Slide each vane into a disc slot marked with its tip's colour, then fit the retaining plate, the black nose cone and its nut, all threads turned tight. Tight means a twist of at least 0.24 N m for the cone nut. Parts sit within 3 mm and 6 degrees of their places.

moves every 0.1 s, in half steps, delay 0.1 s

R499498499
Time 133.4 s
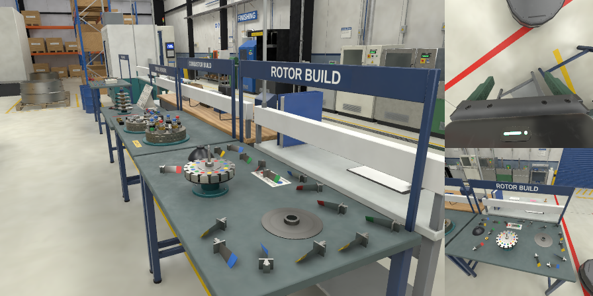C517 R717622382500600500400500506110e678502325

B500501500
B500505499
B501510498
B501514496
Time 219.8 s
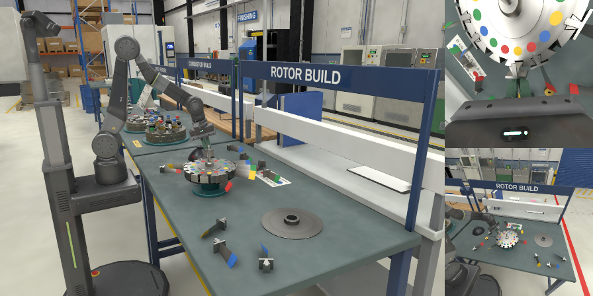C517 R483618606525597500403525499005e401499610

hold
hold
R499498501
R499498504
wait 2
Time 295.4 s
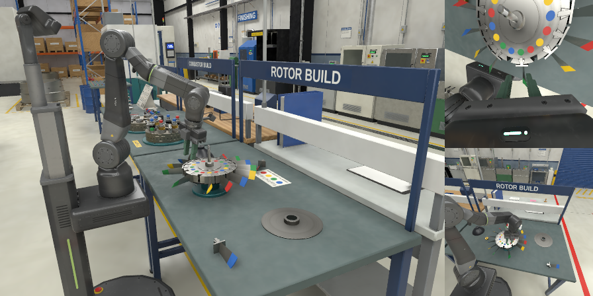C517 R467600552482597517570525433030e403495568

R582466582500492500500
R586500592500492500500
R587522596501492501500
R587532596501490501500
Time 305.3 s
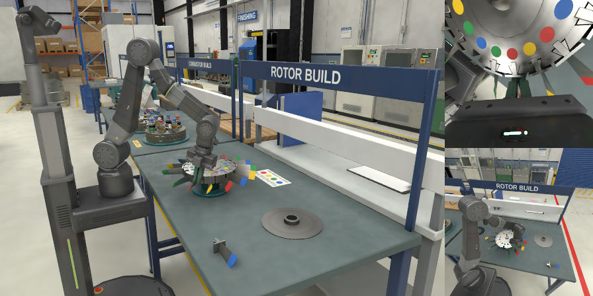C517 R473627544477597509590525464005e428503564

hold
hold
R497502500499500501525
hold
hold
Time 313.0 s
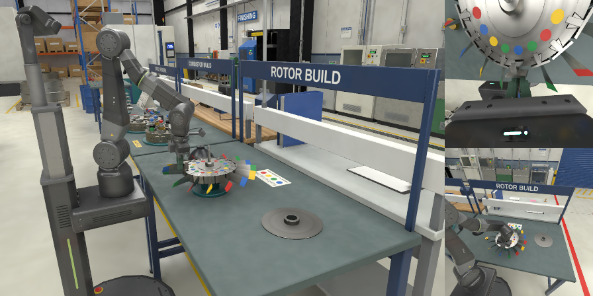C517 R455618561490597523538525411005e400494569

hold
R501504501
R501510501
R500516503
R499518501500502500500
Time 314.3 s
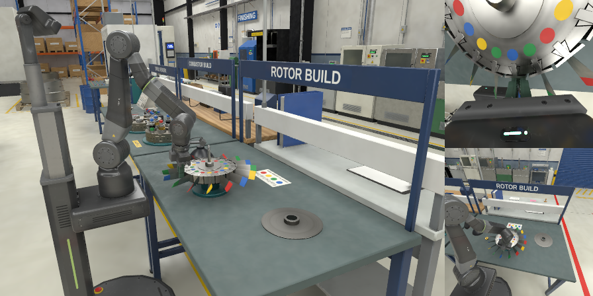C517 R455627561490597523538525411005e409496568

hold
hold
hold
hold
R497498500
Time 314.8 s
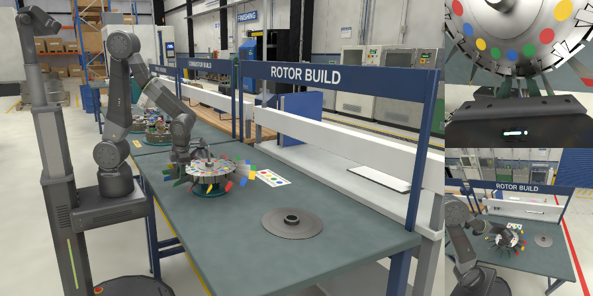C517 R455628561490597523538525411030e409496568

hold
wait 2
R500480500
R503454497
R508420497
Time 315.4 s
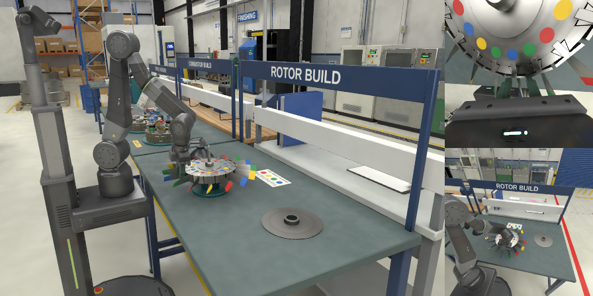C517 R455626561490597523538525411030e408496568

R520396500
R542390511
R568398523497500500540
R595426538496500499540
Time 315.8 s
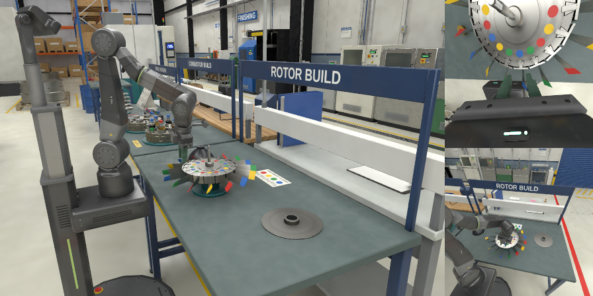C517 R460606561491597523538525411030e395494570

R610456551496500499540
R619486560496498499540
R620504561497498497540
R622518551497500497527
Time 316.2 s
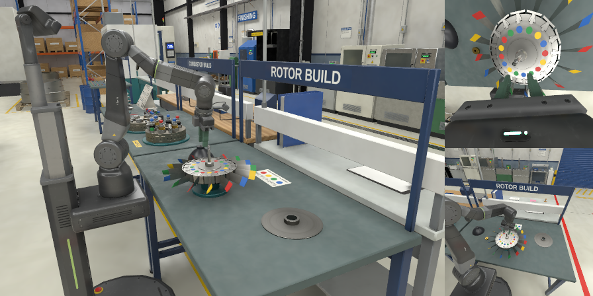C517 R482595571491598519538521410046e406496571

R624526534494500497500
R626532507494500497500
R623536479494500494500
R613538447494500494500
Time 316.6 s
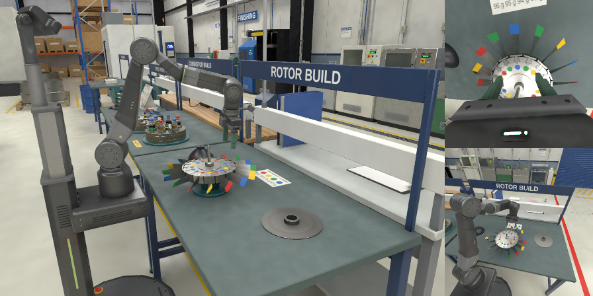C517 R509600577492598515539517410070e429503575

R602536421493500496500
R586534403493500496500
R574534390494500494500
R562532381494500494500
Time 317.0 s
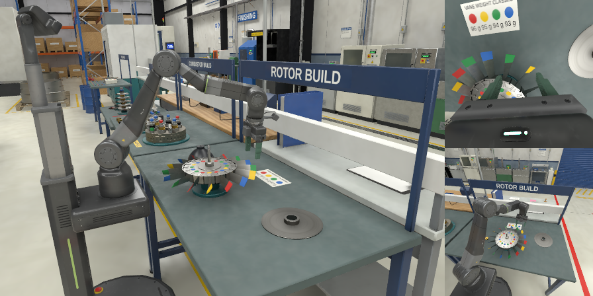C517 R532608562494599511539512409073e449515571

R554532378493500496500
R551534378493500496500
R550534380493500496500
R548538381493500496500
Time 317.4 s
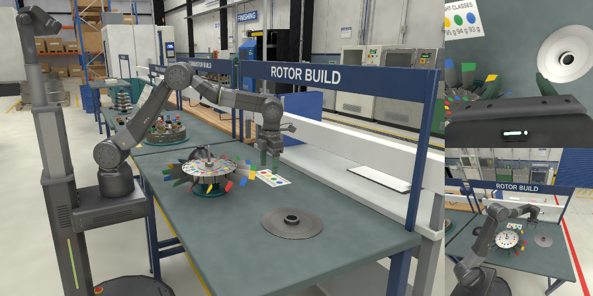C517 R544615536497600506540507409073e462527560

R547544383493500496500
R543552393494500497500
R537556407494500497500
R524554436
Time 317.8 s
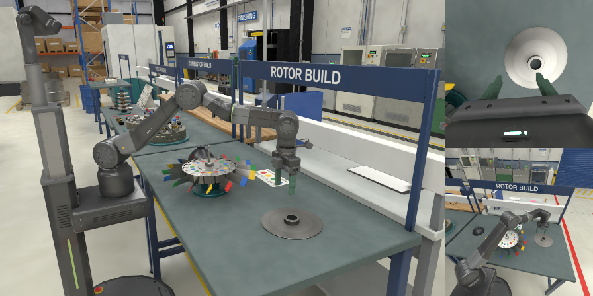C517 R554625511499600502540503408073e473544548

R510548467
R501534490
R499520499499500499500
R499510501
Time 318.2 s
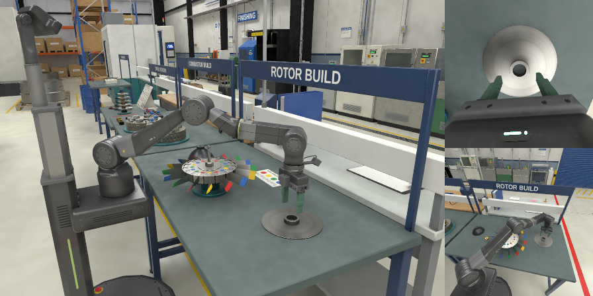C517 R558635502500600501540501408073e478555543

hold
hold
hold
hold
hold
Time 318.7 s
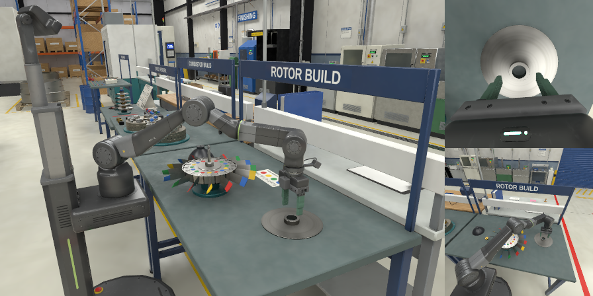C517 R558637502500600500540500408073e478555543

R496496501
hold
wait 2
R497520500
R497542500
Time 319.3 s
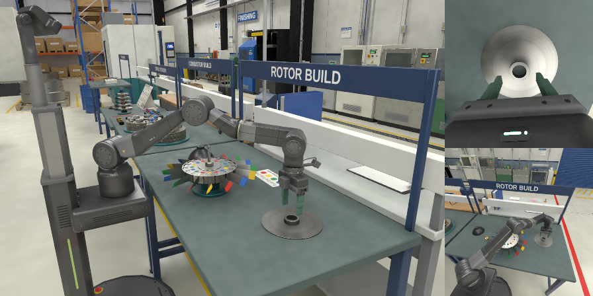C517 R558636502500600500540500408073e478555543

R497550500
R497540500
R497522500
hold
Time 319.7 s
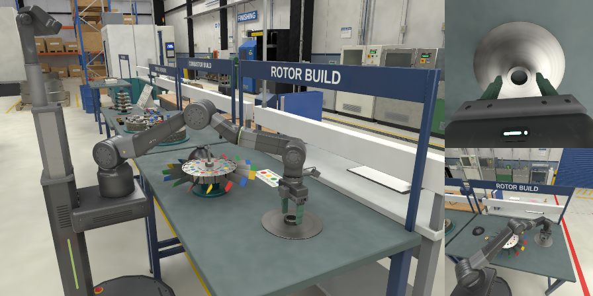C517 R558646502500600500540500408073e479559542

hold
R499496501499500499460
R499498501500500500460
R496498501500500500460
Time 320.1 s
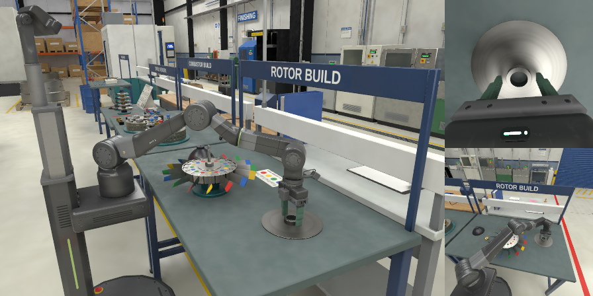C517 R558647502500600500540500408073e479559542

hold
hold
R499498501500500500460
R499498501500500500490
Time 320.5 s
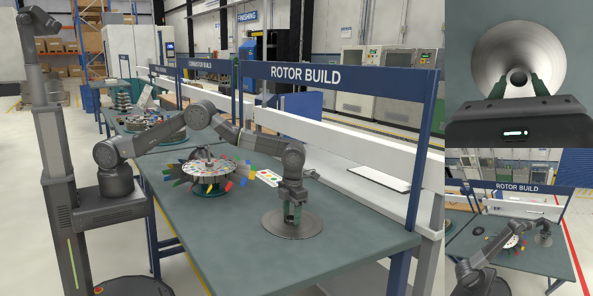C517 R558647502500600500540500408053e479559542

R499498501500500500490
R499498501500500500490
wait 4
R499478501
R497454503
R489418508
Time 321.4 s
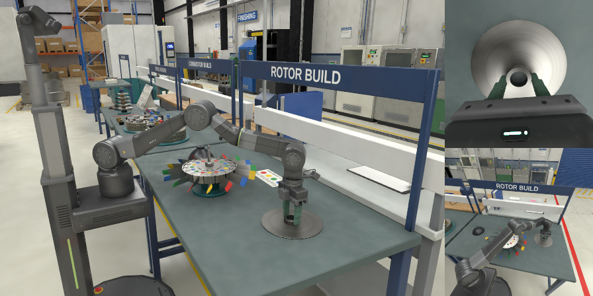C517 R558646502499600500540500408053e479559542

R477394517499496499500
R466388531499492499500
R453398544500492500500
R443412554500490500500
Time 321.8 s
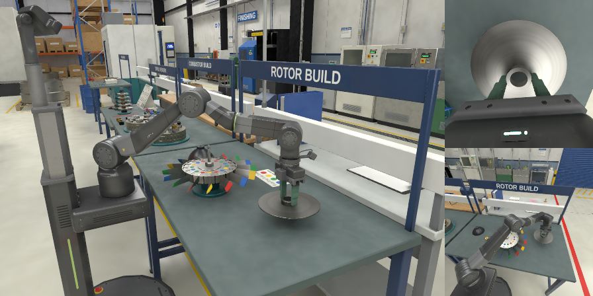C517 R554628505500600500543499410053e473545545

R438420559500488500500
R431426563501488501500
R428432566501488501500
R426440571500486500500
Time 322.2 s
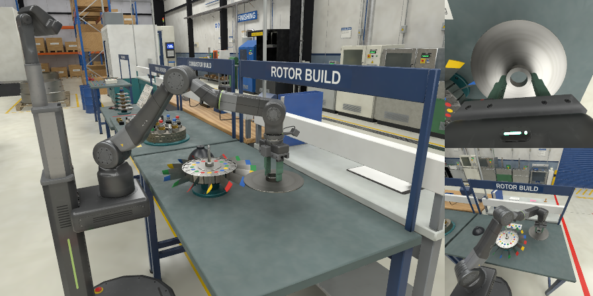C517 R542611518500600500550500413053e460526553

R425444572500486500500
R422448572500486500500
R422450572500486500500
R423452573500486500500
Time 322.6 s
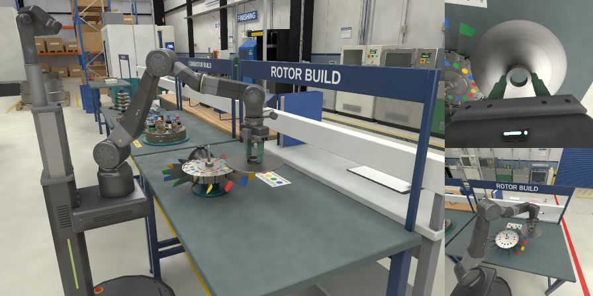C517 R526600533500600500559500419053e443511562

R422452575501486501500
R421456576501486501500
R421462576500484500500
R419470578500484500500
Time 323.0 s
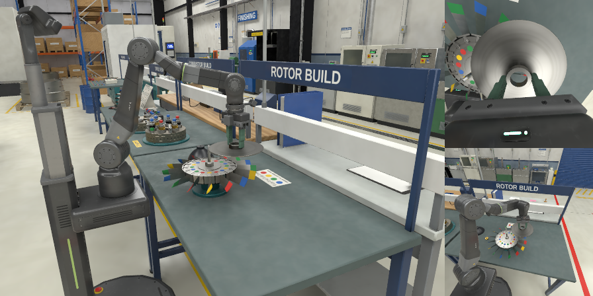C517 R510591549500600500567500426053e425501569

R418478579500486500500
R419490578500486500500
R423500571501486501500
R443512554501490501500
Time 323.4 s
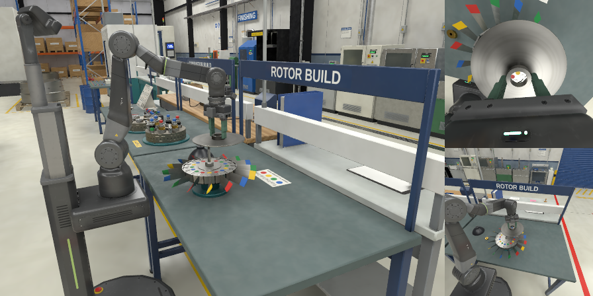C517 R493587566500600499575499434053e406496573

R465522535500492500500
R483522517
R494516506
R500506500
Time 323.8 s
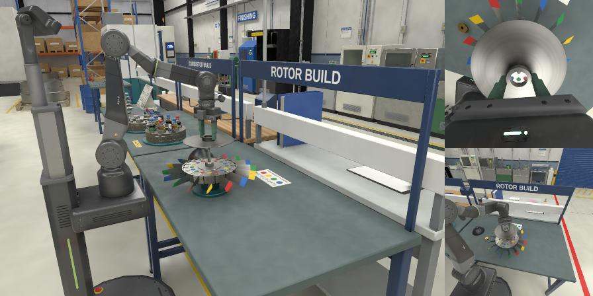C517 R484592574500600499579500438053e400495574

R499500499
hold
hold
hold
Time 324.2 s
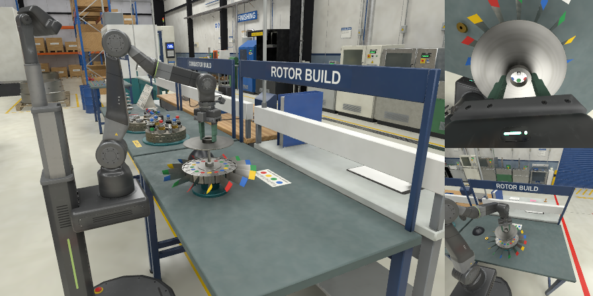C517 R484593574500600500579500438053e401495574

hold
hold
R500496500
hold
R499496499
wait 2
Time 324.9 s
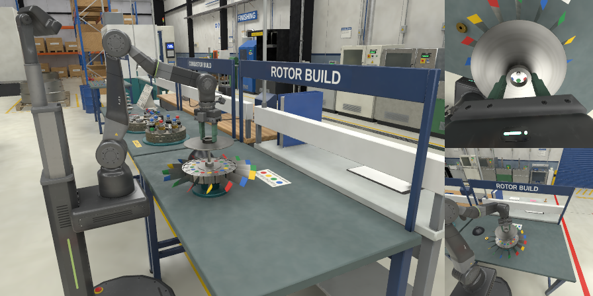C517 R485593574500600500579500438053e401495574

R497498500501500499500
R497504500
R497516500
R499528501
R499540501
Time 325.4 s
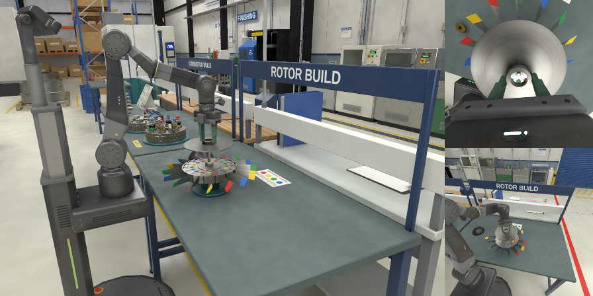C517 R484596574500600500579500438053e402495574

R497546500
R497544500
R497538500
R497532500
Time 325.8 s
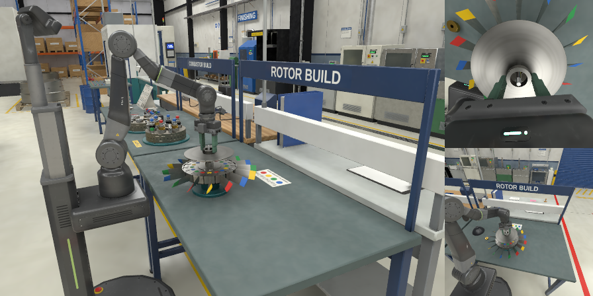C517 R484606574500600500579500438053e407496575

R497524500
R497518500
R497516500
R497514500
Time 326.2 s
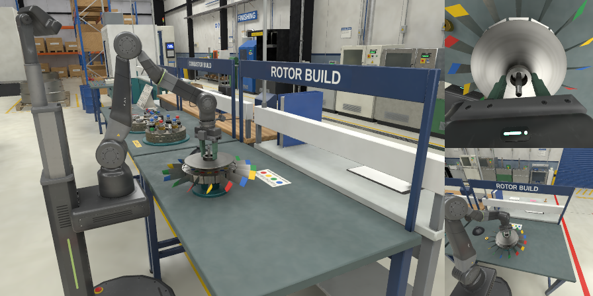C517 R484613574500600500579500438053e411497576

R500514500
R499512501
R497508500
R497506500
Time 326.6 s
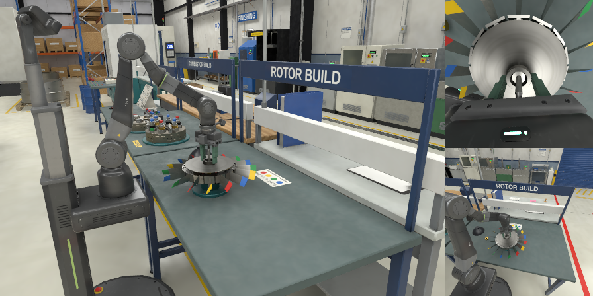C517 R484617574500600500579500438053e414498577

R497504500
hold
hold
R499502499500500500514
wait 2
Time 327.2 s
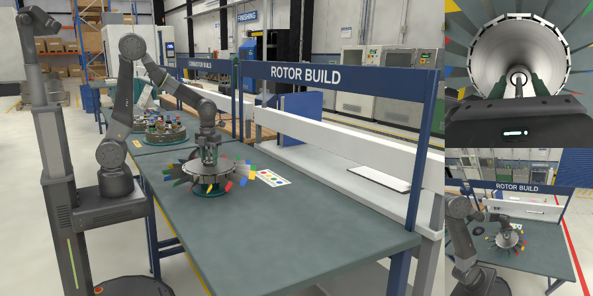C517 R484619574500600500579500438053e415498577

hold
hold
R499500501
hold
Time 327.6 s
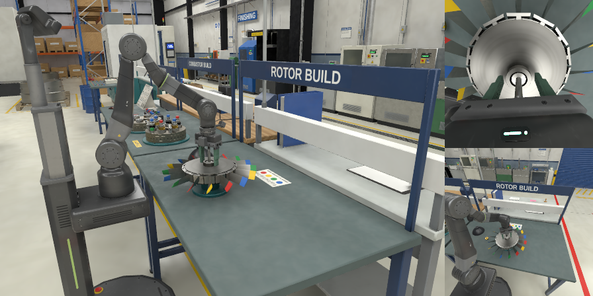C517 R484619574500600500579500438067e416498577

hold
hold
R497480500
R497458500
R499426499
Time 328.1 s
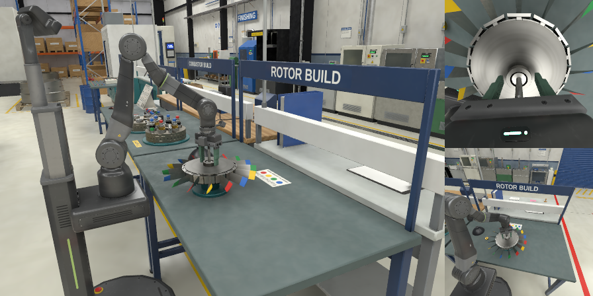C517 R484618574500600500579500438067e414498577

R499402501
R494398517500496500500
R491412540501492501495
R487440575501484501500
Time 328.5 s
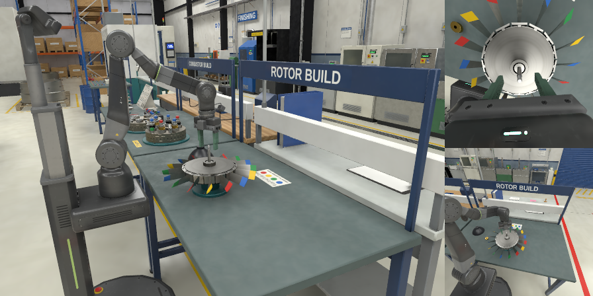C517 R484599575501600500579500439067e403495575

R481468603500478500500
R479492620500474500500
R477508624500472500500
R479522623501472501500
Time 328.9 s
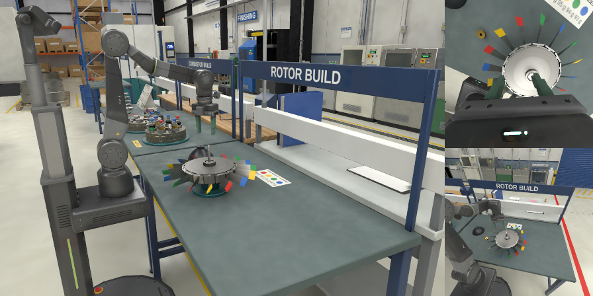C517 R481590595500600500587500452062e398494577

R479530623501472501500
R479534623503472500500
R479536623501472499500
R479540620501472499500
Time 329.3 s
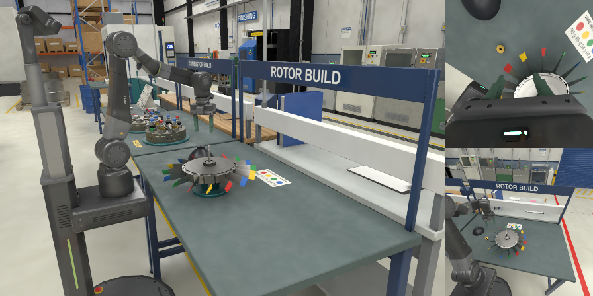C517 R477596622500600500596500471062e403496585

R479542620501474501500
R479544620501474501500
R480544619503472500500
R479546617501472499500
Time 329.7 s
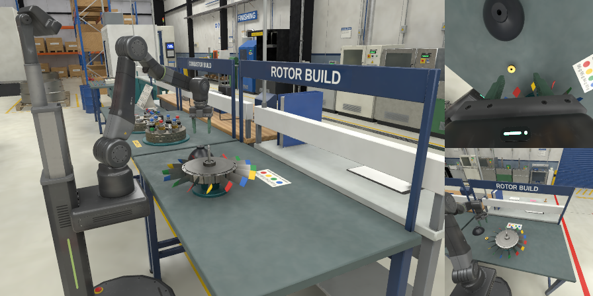C517 R472604648500600499600500490062e409500599

R480548616501474499500
R481550606501476501500
R484548592501480501500
R489542565503486500500
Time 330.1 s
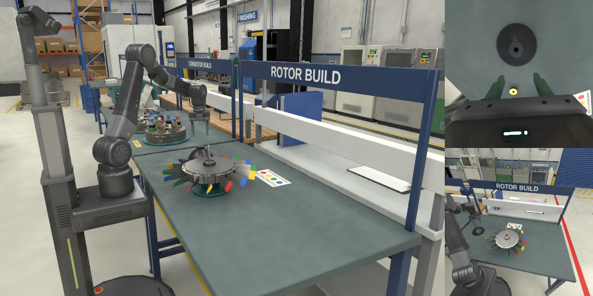C517 R468615673500600499599500510062e413508616

R491536537501490499500
R496526513
R500518503
R500510497
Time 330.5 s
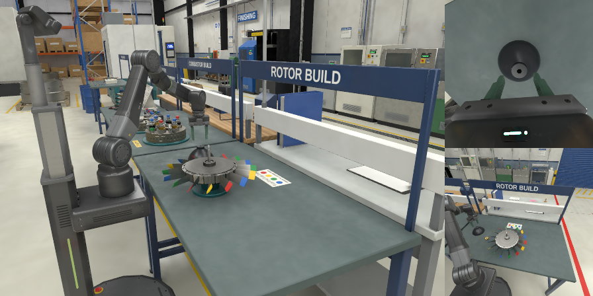C517 R467623683500600499598500518062e415513625

hold
hold
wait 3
R500498494
hold
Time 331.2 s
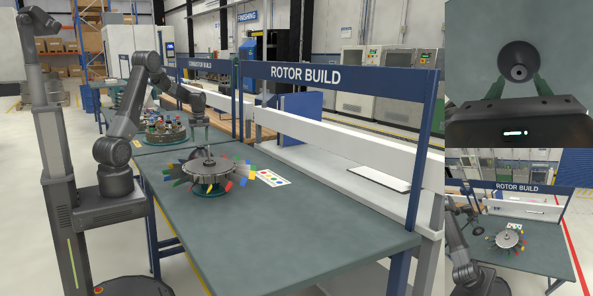C517 R467624683500600500598500518062e415514626

hold
hold
R500520497
R501540496
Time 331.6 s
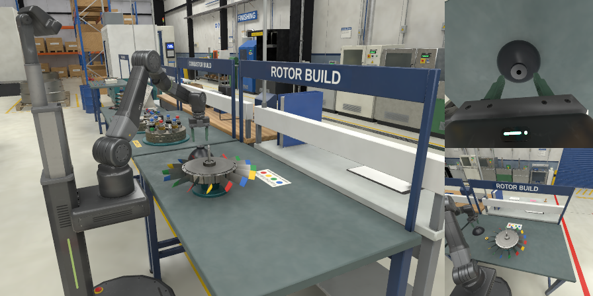C517 R467624683500600500598500518062e415514625

R501548496
R500538497
R499522496
hold
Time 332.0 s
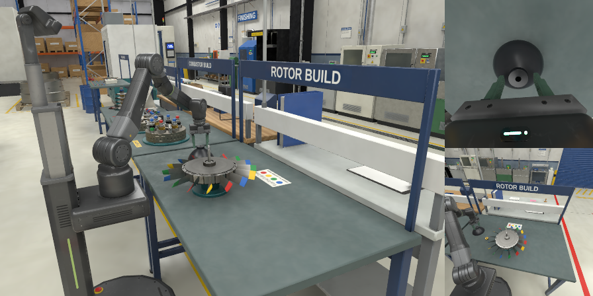C517 R467634682500600500598500518062e418517629

hold
R499498499501500501460
R500498500501500501460
R500498497500500500460
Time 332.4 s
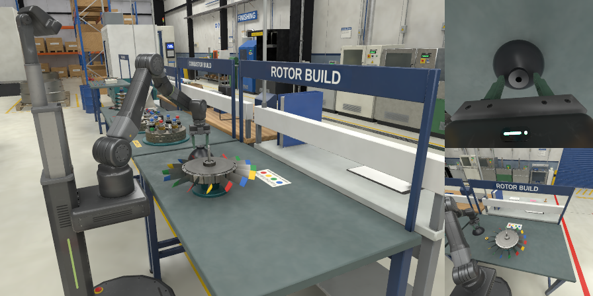C517 R467634682500600500598500518062e418517629

hold
R497498497500500500460
R499498499500500500490
R499498499500500500490
R499498499500500500490
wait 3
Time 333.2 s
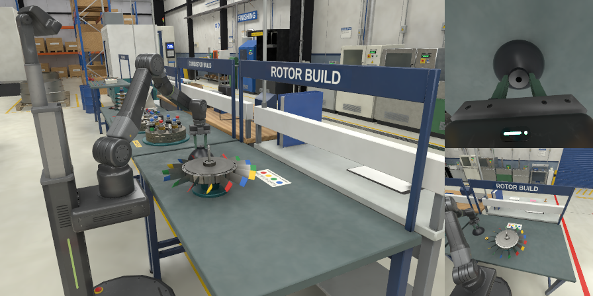C517 R467634682500600500598500518043e418517629

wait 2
R500478497
R501456493
R503428472501506499500
R507410448501512499500
